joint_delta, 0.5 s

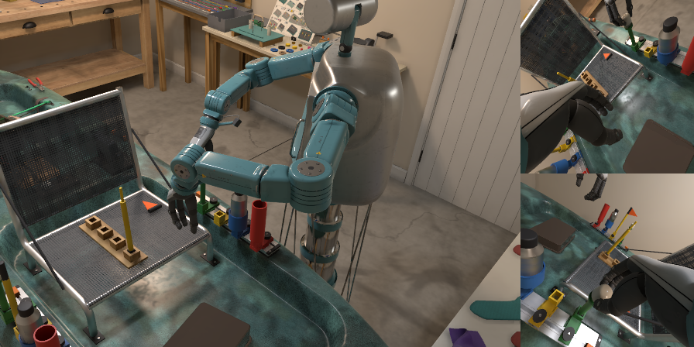R joints 68 13 -85 90 62 -51 24, 422 96 180, -13 10 -99, 55 84 1, 24, tips 15 26 125, 24 66 125, 6 65 126. L joints 28 87 -30 104 94 -69 -26, 364 459 245, -24 20 -95, -73 61 31, 40, tips 15 -19 124, 24 -74 125, 6 -74 126. Torso joints 466. Base. Camera 68 1393 1066, 10 -83 -55, -98 -17 6

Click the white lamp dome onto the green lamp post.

R507485474533392463562485t500512497i499494498m500495498 L500500500500500500500499t500499500i500500500m500501500 B500500500
